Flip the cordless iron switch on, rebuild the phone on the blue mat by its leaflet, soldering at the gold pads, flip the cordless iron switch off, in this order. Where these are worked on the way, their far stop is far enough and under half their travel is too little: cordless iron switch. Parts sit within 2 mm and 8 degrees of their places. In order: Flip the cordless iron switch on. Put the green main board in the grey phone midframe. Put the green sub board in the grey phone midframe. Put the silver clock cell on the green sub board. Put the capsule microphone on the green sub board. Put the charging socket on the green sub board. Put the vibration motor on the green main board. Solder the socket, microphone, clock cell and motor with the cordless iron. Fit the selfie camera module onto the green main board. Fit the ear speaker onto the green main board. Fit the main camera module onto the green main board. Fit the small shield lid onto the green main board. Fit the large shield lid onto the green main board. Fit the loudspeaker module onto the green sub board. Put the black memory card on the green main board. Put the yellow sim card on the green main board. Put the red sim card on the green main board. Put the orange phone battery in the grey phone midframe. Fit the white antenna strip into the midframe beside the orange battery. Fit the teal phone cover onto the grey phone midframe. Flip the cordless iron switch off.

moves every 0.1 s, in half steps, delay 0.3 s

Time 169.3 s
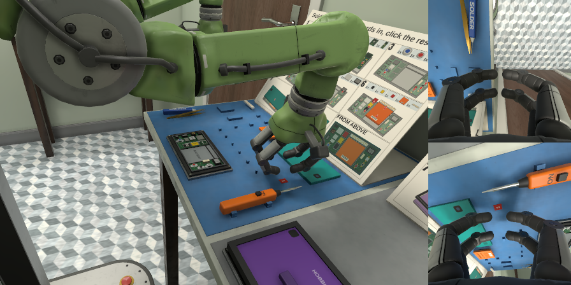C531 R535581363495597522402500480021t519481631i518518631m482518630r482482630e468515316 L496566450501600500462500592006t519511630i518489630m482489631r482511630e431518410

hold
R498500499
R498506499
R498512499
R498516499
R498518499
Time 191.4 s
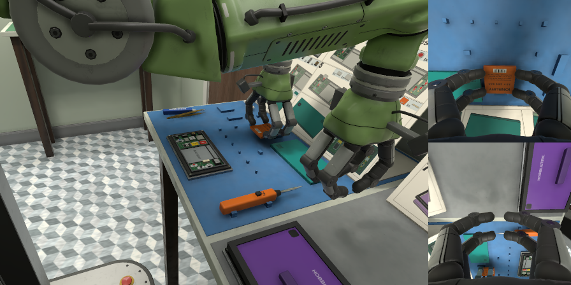C531 R547566331500600500408500460014t519485631i518515631m482514630r482485630e472509313 L531581398501600500461500592046t518531632i518470632m482470631r482530632e453516399

L397500438499502502500
L410500444
L428502455
L452504471
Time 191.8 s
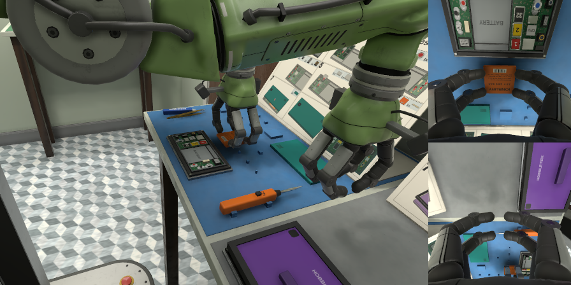C531 R547566330500600500408500460014t519485631i518515631m482514630r482485630e472509313 L509581385501600501461500592046t518531632i518470632m482470631r482530632e433522397

L473506486
L487506494
hold
hold
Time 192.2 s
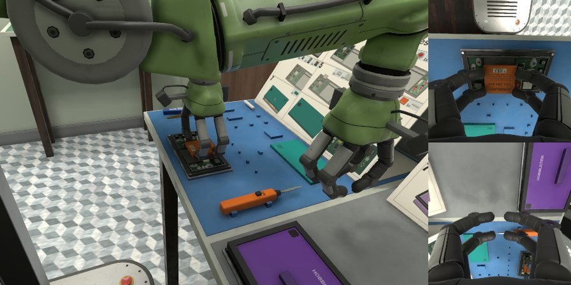C531 R547565330500600500408500460014t519485631i518515631m482514630r482485630e472509313 L494581375501600501462499592046t518531632i518470632m482470631r482530632e421523399

hold
L498500499
L499502498498502499500
L499506498
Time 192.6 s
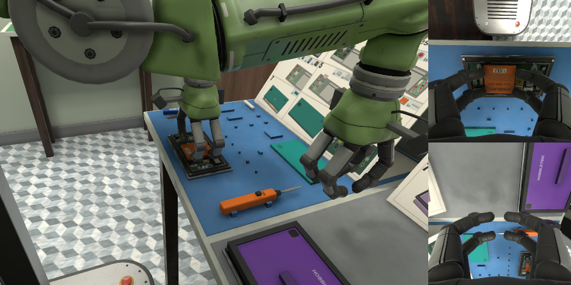C531 R547566331500600500408500460014t519485631i518515631m482514630r482485630e472509313 L493582374500600500462500592046t518531632i518470632m482470631r482530632e420523399

L498508499500500500500
L498506501
L498506499
L498508499
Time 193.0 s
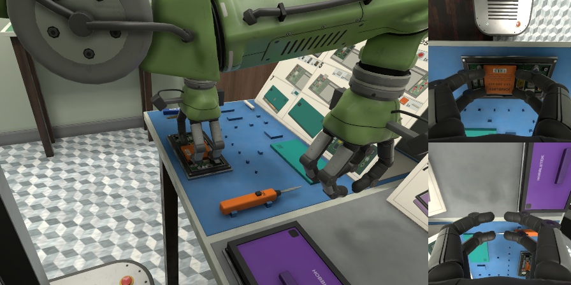C531 R547566330500600500408500460014t519485631i518515631m482514630r482485630e472509313 L493583374500600500463500593046t518531632i518470632m482470631r482530632e420523399

L498512501
L498518501
L498522501
hold
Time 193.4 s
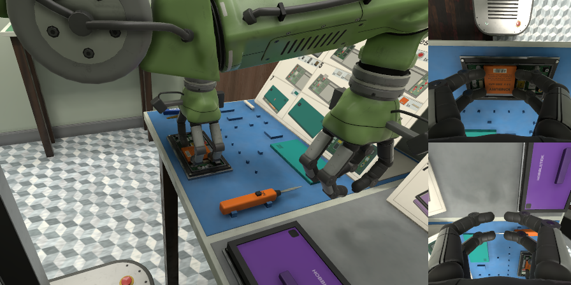C531 R547565331500600500408500460014t519485631i518515631m482514630r482485630e472509313 L493584374500600500462500593046t518531632i518470631m482470631r482530632e420523399

hold
hold
L498510501
L498502501t500495499i500506499m500506499r500493499
L498500501t500499500i500502500m500502500r500498500
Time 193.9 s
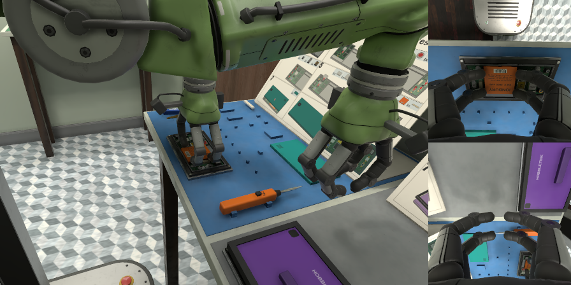C531 R546565331500600500408500460014t519485631i518515631m482514630r482485630e472509314 L493584374501600500462500593046t518532631i518470630m482470630r482531631e420523399

L498498501t500501501i500500499m500499500r500501500
L499490504t500502501i500499500r500502500
L503482509500502500500t500500499i500502499m500502499r500498499
L514480531500516500500t500496498i500506498m500506498r500493498
